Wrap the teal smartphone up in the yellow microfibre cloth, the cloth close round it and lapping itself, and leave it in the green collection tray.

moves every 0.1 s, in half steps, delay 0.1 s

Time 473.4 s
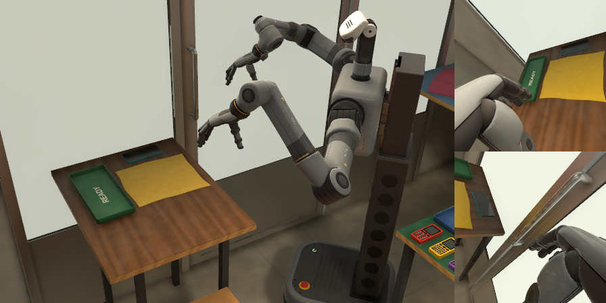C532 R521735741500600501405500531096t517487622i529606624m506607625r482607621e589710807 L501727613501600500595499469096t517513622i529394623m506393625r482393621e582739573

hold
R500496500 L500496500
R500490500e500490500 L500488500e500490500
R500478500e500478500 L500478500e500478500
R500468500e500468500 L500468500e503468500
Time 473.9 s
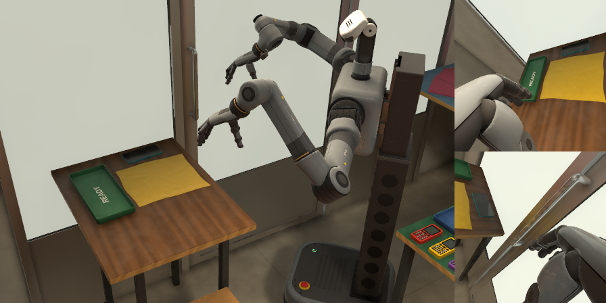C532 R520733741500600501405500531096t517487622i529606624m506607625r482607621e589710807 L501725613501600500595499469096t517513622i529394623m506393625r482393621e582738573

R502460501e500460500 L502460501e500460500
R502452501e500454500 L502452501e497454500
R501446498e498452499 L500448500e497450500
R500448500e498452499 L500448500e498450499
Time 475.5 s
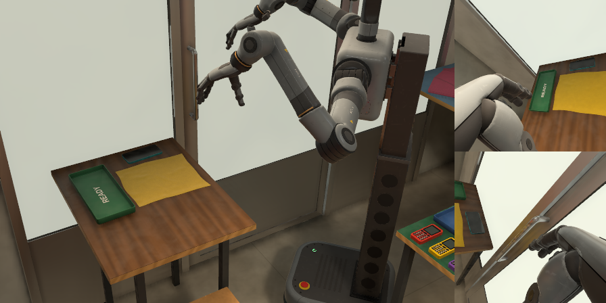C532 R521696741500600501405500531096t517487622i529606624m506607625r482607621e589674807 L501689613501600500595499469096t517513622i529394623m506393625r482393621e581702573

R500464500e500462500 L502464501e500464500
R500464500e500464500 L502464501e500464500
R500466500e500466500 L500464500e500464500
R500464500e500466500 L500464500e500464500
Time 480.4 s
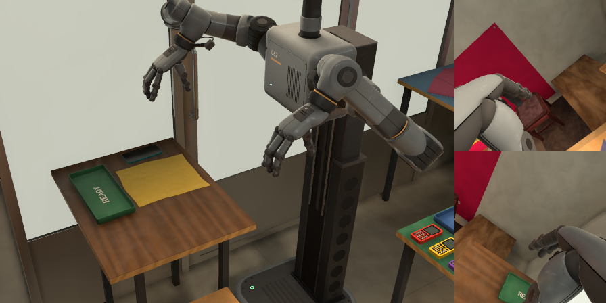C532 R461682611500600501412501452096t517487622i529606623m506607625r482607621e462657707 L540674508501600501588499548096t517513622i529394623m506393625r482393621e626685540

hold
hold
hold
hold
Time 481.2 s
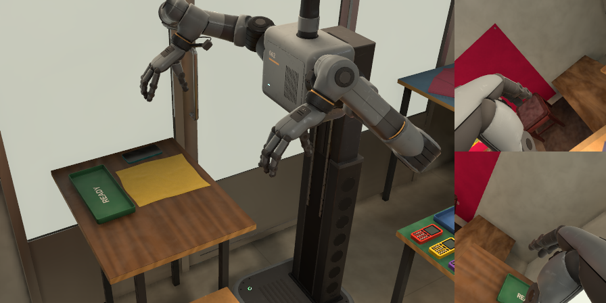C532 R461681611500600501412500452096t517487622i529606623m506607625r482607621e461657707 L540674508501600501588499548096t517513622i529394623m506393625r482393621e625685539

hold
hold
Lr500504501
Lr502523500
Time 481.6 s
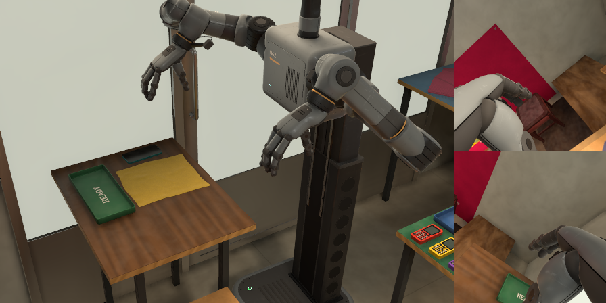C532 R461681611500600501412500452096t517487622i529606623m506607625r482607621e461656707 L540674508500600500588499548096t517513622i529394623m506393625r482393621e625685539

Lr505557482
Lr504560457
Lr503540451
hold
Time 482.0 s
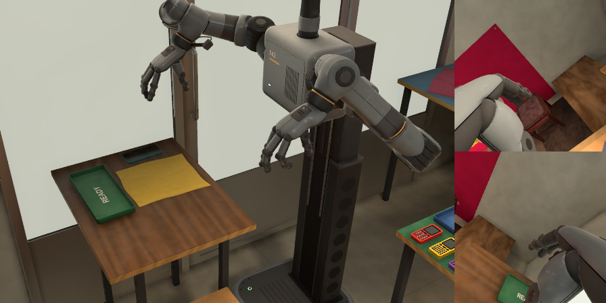C532 R461681611500600501412500452096t517487622i529606623m506607625r482607621e461657707 L540674508500600501588499548096t517513622i529394623m506393625r487448604e625685539

Lr500502487
Lr500500494
Lr500499496
Rr500497501 Lr500499497
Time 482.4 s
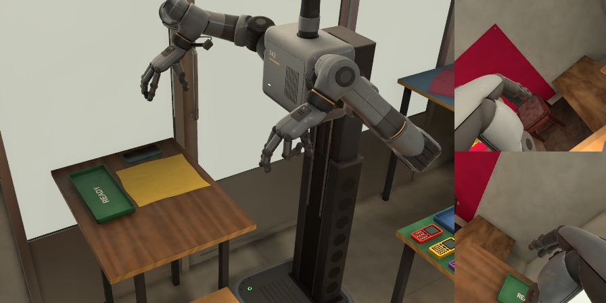C532 R461681611500600501412500452096t517487622i529606623m506607625r482607621e461657707 L540674508501600501588499548096t517513622i529394623m506393625r487461570e625685539

Rr502477499
Rr505443481 Lr500500499
Rr505440456
Rr502461451
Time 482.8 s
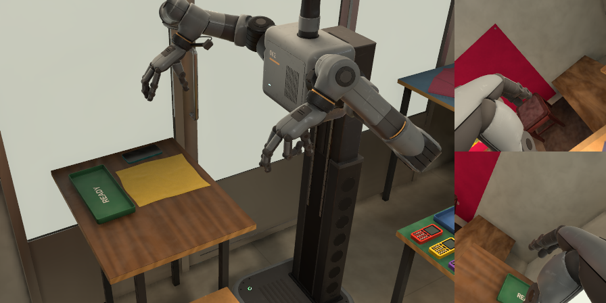C532 R461681611500600501412500452096t517487622i529606623m506607625r485579619e461657707 L540674508500600501588499548096t517513622i529394623m506393625r487460567e625685539

hold
hold
Rr500500494
hold
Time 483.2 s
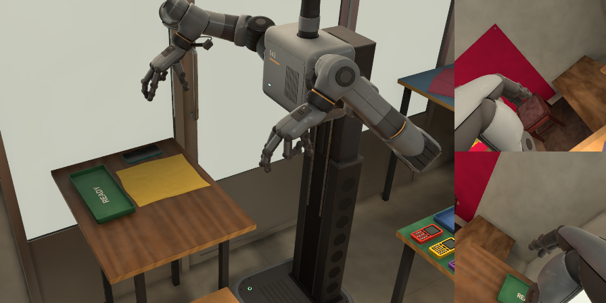C532 R461681611500600501412500452096t517487622i529606623m506607625r487540571e461657707 L540674508500600501588499548096t517513622i529394623m506393625r487460567e625685539

R502502497498500499500
R508508493495498493500r500500499
R517518488492498488500
R525524482488498483500
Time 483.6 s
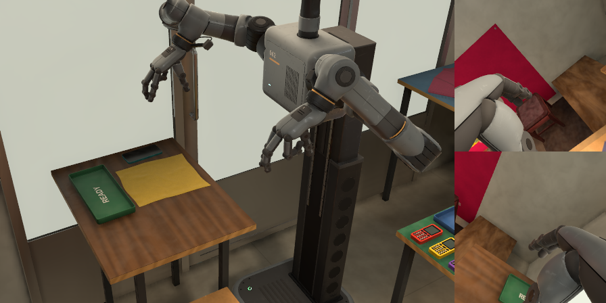C532 R462682610502600499412501452096t517487622i529606623m506607625r487540567e461657707 L540674508500600501588499548096t517513622i529394623m506393625r487460567e625685539

R533528475483496476500e499520504
R542532472479496468500e500526510
R552534470476498460500e500536510
R561530465471500453500e500544510
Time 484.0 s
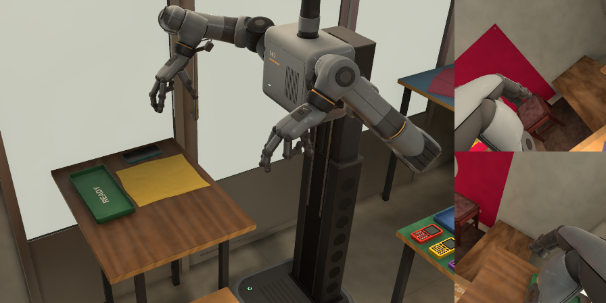C532 R469688605519597488415510449096t517487622i529606623m506607625r487540567e460662708 L540674508500600501588499548096t517513622i529394623m506393625r487460567e625685539

R567524464468504447500e503550510
R570516464467508438500e504556514
R571502465465512429500e508560519
R567488467463516422500e512564520
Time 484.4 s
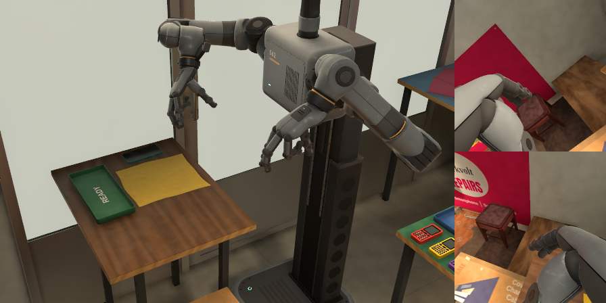C532 R485692596553578467421531447096t517487622i529606623m506607625r487540567e461673710 L540674508500600501588499548096t517513622i529394623m506393625r487460567e625685539

R555474470463522414500e516568525
R538462474464528404500e522570530
R513454480464532397500e528572532
R484448488466538391500e534572535
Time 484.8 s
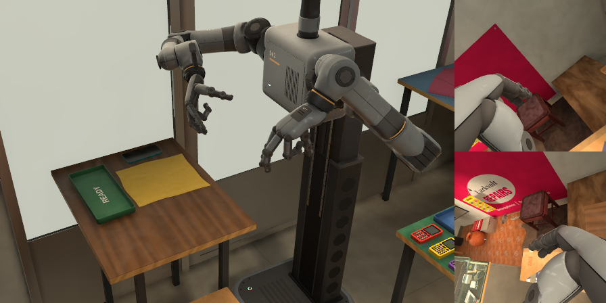C532 R498685588579522442443561445096t517487622i529606623m506607625r487540567e464687715 L540674508500600501588499548096t517513622i529394623m506393625r487460567e625685539

R453452495470544387500e540574537
R423466507471548382500e547572537
R391490521472552378500e554570541
R368522538475556375500e560568543
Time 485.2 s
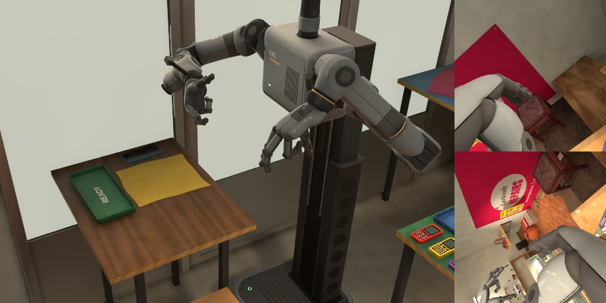C532 R488673586544451425485579440096t517487622i529606623m506607625r487540567e472701722 L540674508500600501588499548096t517513622i529394623m506393625r487460567e625685539

R354560558476560373500
R354598578479564373500
R366636598482570375500
R389670616484574379500
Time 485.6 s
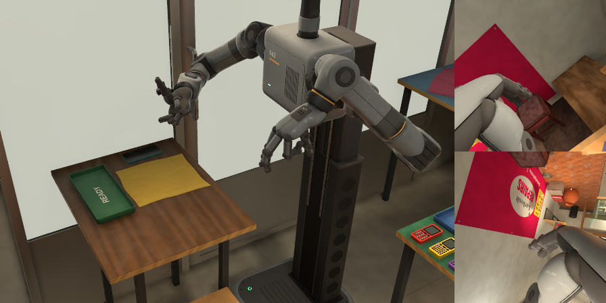C532 R455684598454439435525561425096t517487622i529606623m506607625r487540567e486714731 L540674508500600501588499548096t517513622i529394623m506393625r487460567e625685539

R420690636484578379500e586540540
R446680648471580379500e591538534
R466644645452582390500e595540519
R481618639442586403500e598540509
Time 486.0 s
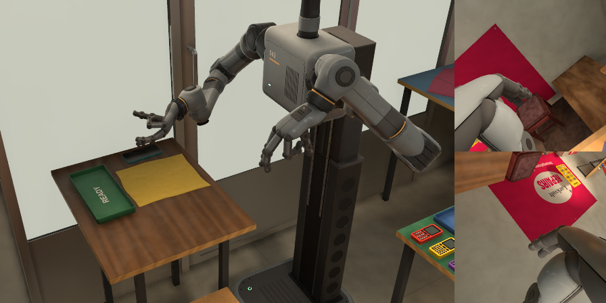C532 R434723627401504483517525405096t517487622i529606623m506607625r487540567e504723740 L540674508500600501588499548096t517513622i529394623m506393625r487460567e625685539

R498606634441588414500e597534503
R514602634443588424500e596526502
R528596632447588432500e593518502
R540588626452588441500e590512500
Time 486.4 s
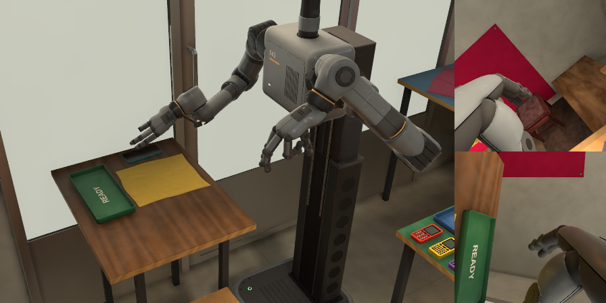C532 R433749657430567523460489409096t517487622i529606623m506607625r487540567e524729742 L540674508500600501588499548096t517513622i529394623m506393625r487460567e625685539

R548578620459586449500e584506498
R552568611465582457500e578500496
R551554597471576466500e569498494
R541538576473568476500e560500489
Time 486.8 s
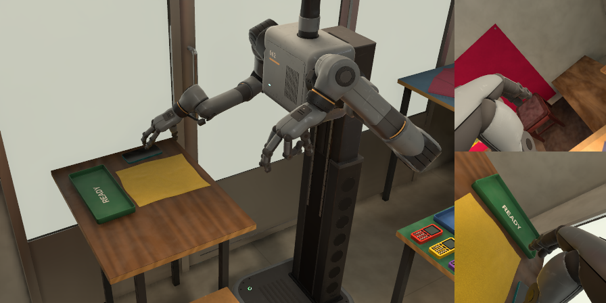C532 R444768683479595525411492455096t517487622i529606623m506607625r487540567e543730742 L540673508500600501588499548096t517513622i529394623m506393625r487460567e625685539

R528524558474558487500e548502485
R516514541478548495500e538502484
R511508532483538499500e530502485
R506504525486530499500e523502487
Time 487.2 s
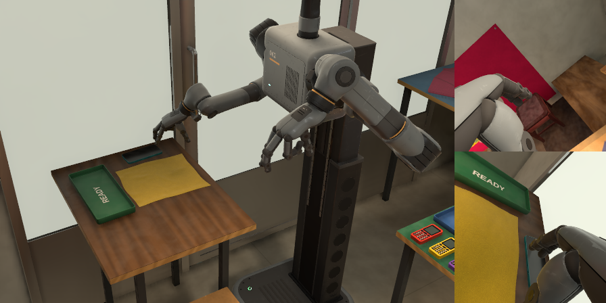C532 R452774696499600509400499498096t517487622i529606623m506607625r487540567e554730740 L540674508500600501588499548096t517513622i529394623m506393625r487460567e625685539

R502502520490524500500e516500490
R503502512494516501500e511500493
R502502507497508500500
R500500503
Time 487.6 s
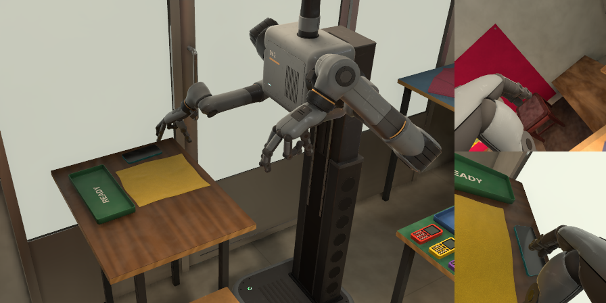C532 R453775700500600501401500516096t517487622i529606623m506607625r487540567e558730737 L540674508500600500588499548096t517513622i529394623m506393625r487460567e625685539

hold
hold
R486502504500510500500t500504501i500497501m500496500
R473504509500520500500t500505501i500496501m500495500
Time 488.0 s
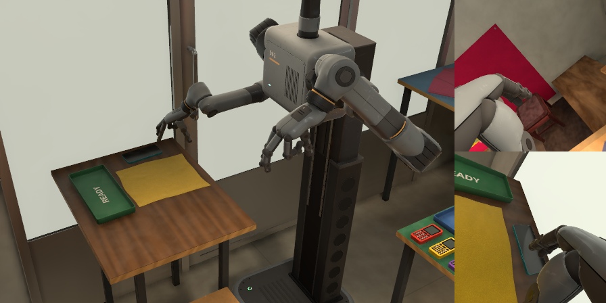C532 R453775700500600500402500518096t517487622i529606624m506607625r487540567e558731737 L540674508500600501588499548096t517513622i529394623m506393625r487460567e625685539

R461506510500528500500m500495500
R454506512502532501500t500505501i499495500m500495500
R450506514502536501500t500505501i500498500m500499500
R449508516502538501500t500510502i500496501m500497500r500500498
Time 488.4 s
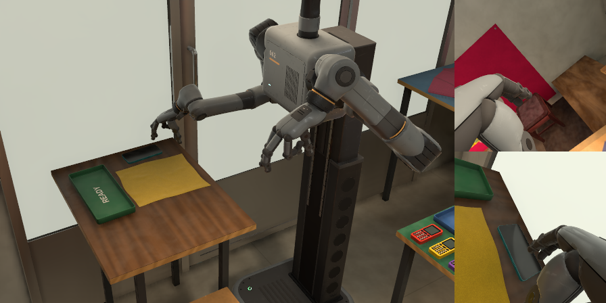C532 R444776703500600500408500539090t517493623i528600625m506600625r487540567e551736731 L540674508500600500588499548096t517513622i529394623m506393625r487460567e625685539

R448508514502538501500t500502500i500499500m500499500r500500499
R448508514502536501500t500505501i500496501m500496500r500500499
R449508516500536500500t500496499i500500499m500499500r500500501
R452506515500536500500
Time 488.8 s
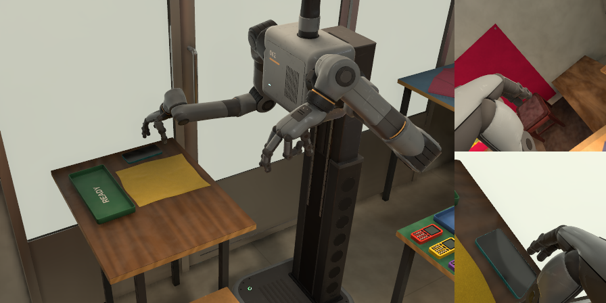C532 R432778706500600500422500563081t517499624i528597625m506598625r487540566e539741721 L540674508500600500588499548096t517513622i529394623m506393625r487460567e625685539

R454506512502532501500
R460504512502528501500i500501500
R470504509502522501500e460498486
R479502507502516501500
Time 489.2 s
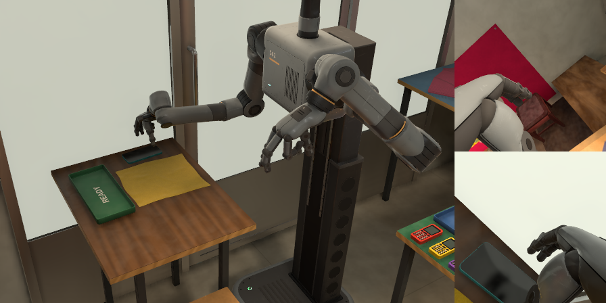C532 R423779709500600500439500579086t517495623i528598624m506598625r487540567e527743714 L540674508500600500588499548096t517513622i529394623m506393625r487460567e625685539

R489502504
R496500502500502500500
hold
hold
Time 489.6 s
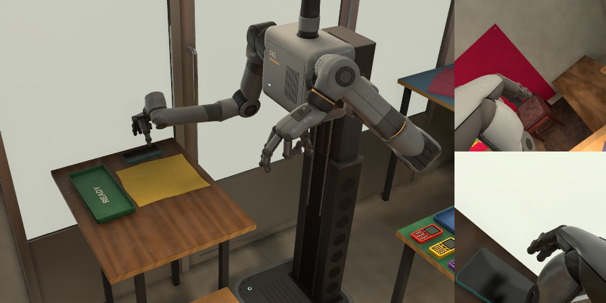C532 R421780710500600500444500583086t517495623i528598625m506598625r487540567e523742713 L540674508500600501588499548096t517513622i529394623m506393625r487460567e625685539

R490526497
R478554495
R481568498
R488566498
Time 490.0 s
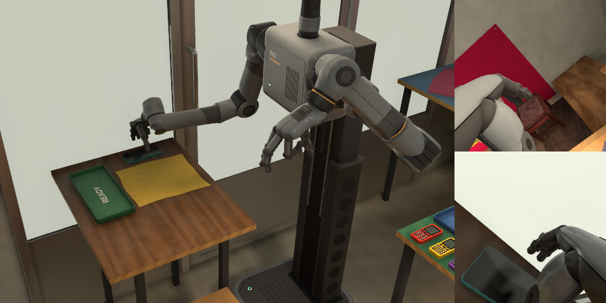C532 R418787709500600500444500583086t517495623i528598625m506598625r487540567e521742712 L540674508500600500588499548096t517513622i529394623m506393625r487460567e625685539

R498554499
R501538498
R502518501
R500506500
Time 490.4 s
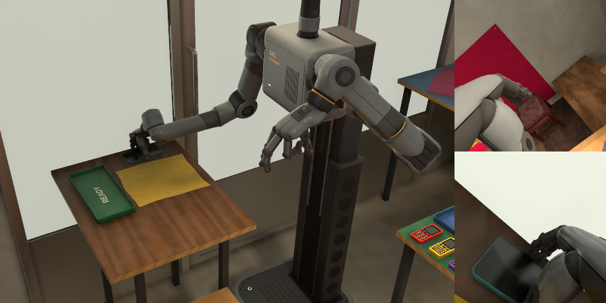C532 R417797709500600501444499583086t517495623i528598625m506598624r487540567e520742710 L540674508500600501588499548096t517513622i529394623m506393625r487460567e625685539

hold
hold
Rt500504500i500497500m500496500 L478514511t500497501i500502501m500503500
R500504500t500509500i499491500m500491500 L459528519t500492502i499508501m500508500
Rt500513500i499488500m500487500 L446540526t500488502i499511501m500512500
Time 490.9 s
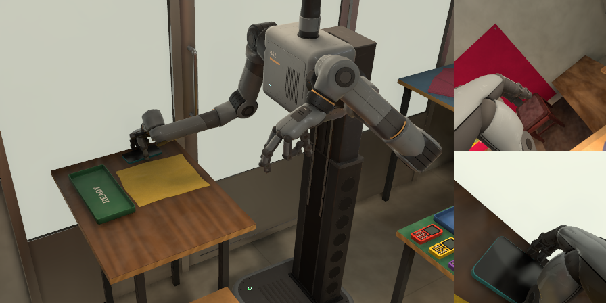C532 R417797709499600501444499583085t517496623i528597625m506598624r487540567e520742710 L539675509500600501588499548096t517513622i529394624m506394625r487460567e625685539

Rt500513500i499488500m500487501 L438546530t500489501i499512500m500512500
R502504501t500504501i500500501m500501501 L431550532t500489500i499511500m500512500
Rt500508501i500499500m500500501r500500498 L429552535t500491500i499512500m500512500
Rt501514501i500496501m500497500r500500497 L427554537t500490500i499512500m500512500
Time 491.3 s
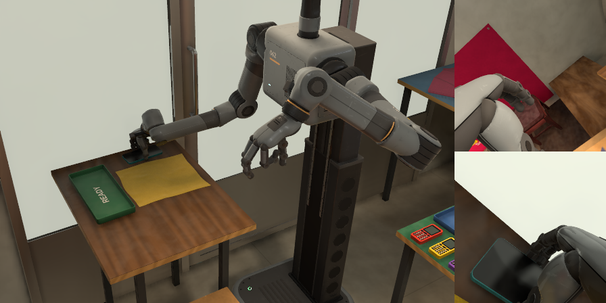C532 R417797709499600501444499583070t517502623i527589625m506589624r487540567e520742710 L526684515501600500588499548073t517499624i528409625m506408625r487460567e623683538

Rt501515500i500494500m500495499 L426556538t500489500i499512500m500512500
Rt501516500i499491500m500492499r500500497 L426554541t500490500i499512500m500512500
Rr500500497 L428554542t500491500i499511500m500512500
Rt501516500r500500497 L435552543t500491500i499505500m500505500
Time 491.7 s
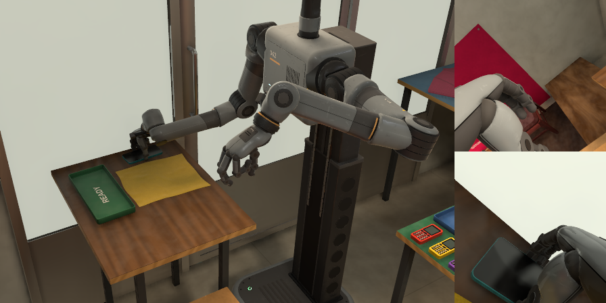C532 R417797709499600500444500583068t517504624i527589625m506589624r487540564e520742710 L511696523501600500588499548046t517486624i526424625m506423625r487460567e619673535

Rr500500497 L443550539t500495500i500501500e457482483
R500494503 L444548542t500497499i500504499m500503499r500500499e443546475
R502480501r500501497 L437552550503500502500t500498500i500502500m500503500r500499500
R502462494500496500500 L441554555t500497500m500501500
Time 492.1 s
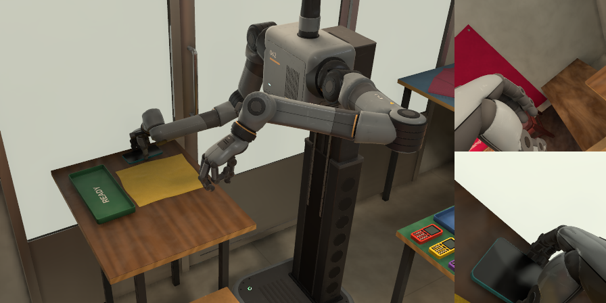C532 R418797709500600500444500583068t517504624i527588625m506589624r487540560e520742710 L498707531501600500588499548032t517479624i526430625m506429624r487460567e609670531

R507450488500488500500 L445554559t500491498i500503499m500503499r500500498
R513454480500478500500r500501499e521502522 L452552564499500502500t500497500i500499500m500501500r500501500
R520470472500470500500 L456552565i500499500m500500501
R523486467500464500500 L459550567m500499501r500500501
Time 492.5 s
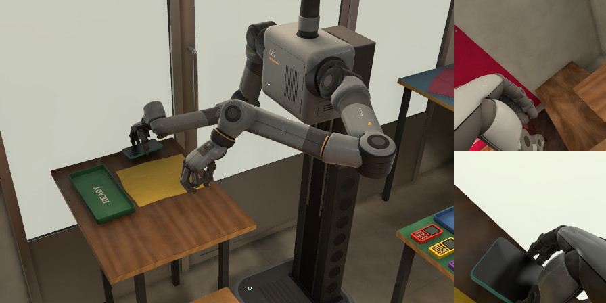C532 R419788707499600500436500577068t517504624i527588625m506589624r487541558e523742712 L486719544501600501588499548023t517473623i525433624m506433624r487460566e594685529

R522494463498462499500 L461550571t500501500
R522498463498462499500 L465550572
R522498463500462500500 L471550574
R522500466500462500500 L476548578
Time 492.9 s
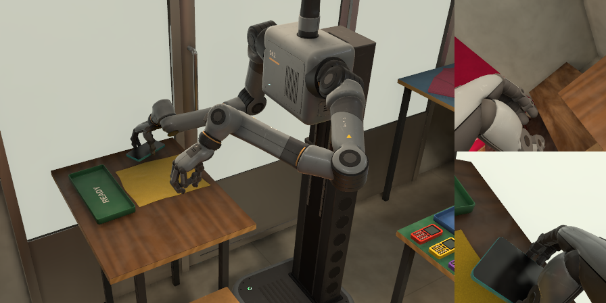C532 R424786699500600500418500557068t517504624i527588625m506589624r487542557e529742717 L477731560501600500588499548026t517475624i525431624m506432625r487460566e580697532

R523500465498462499500 L479546581
R523498465498462499500 L482544583502498501500
R523498465500462500500e514490534 L487544584e454534532
R523498465500462500500 L493542586
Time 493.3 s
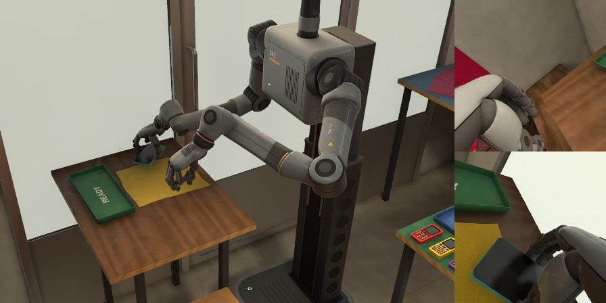C532 R429786691500600500405500531068t517504624i527588625m506589624r487542557e534741723 L472741577501600500588499548026t517475623i525431624m506432625r487460566e569706538

R522498466498462499500 L495540586
R523498465498462499500 L499538588
R522498463500462500500 L503536589
R522498463500462500500 L506534589500500500500
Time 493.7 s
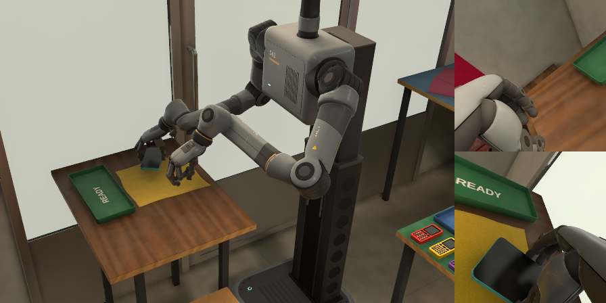C532 R433786683500600500400500503068t517504624i527588625m506589624r487542557e536738729 L471750596500600500587499548026t517475623i525431624m506432625r487460566e560714547

R523498465498462499500 L509534589e464524548
R523498465498462499500 L511532588e466522549
R522500466498464499500 L513530587e469524552
R519502469500466500500 L512526578e473522550
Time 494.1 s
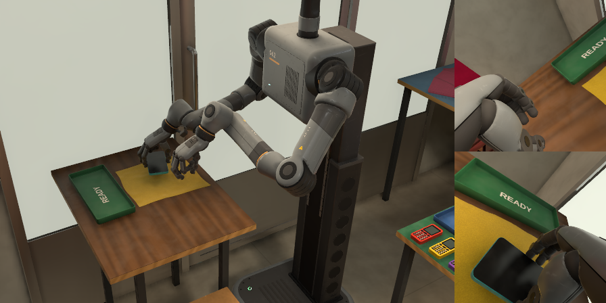C532 R438786675500600501403500474068t517504624i527588625m506589624r487542557e535735735 L473757616500600500587500548026t517475623i525431624m506432625r487460566e552720557

R518506471500470500500 L512522568e478516547
R513518477498478499500 L510518554500498500500
R508530486498486499500 L508514542
R504524495 L506510525
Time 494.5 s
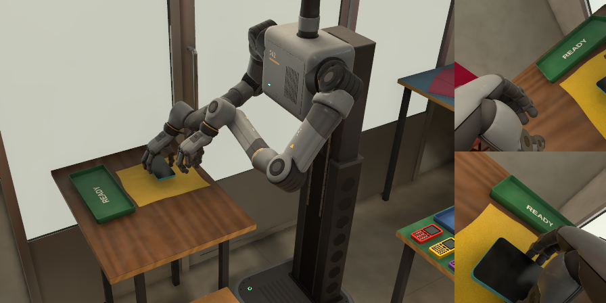C532 R442788669500600500411500453068t517504624i527588625m506589624r487542557e532733739 L475762631500600500587500549026t517475623i525431624m506432625r487460566e547724567

R501508498
R501500498
hold
hold
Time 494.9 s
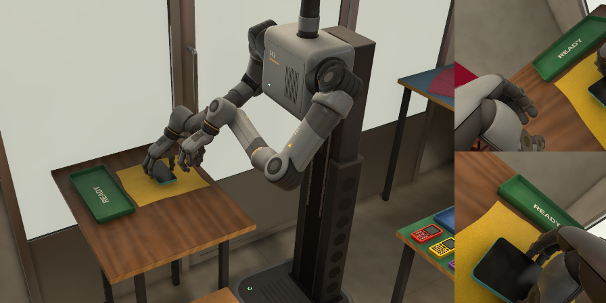C532 R443792669500600500413500451068t517504624i527588625m506589624r487542557e532733739 L476763634500600500587500549026t517475623i525431624m506432625r487460566e546725570

R501508498
R505520497500498500500
R507522495
R507518495 L500500500
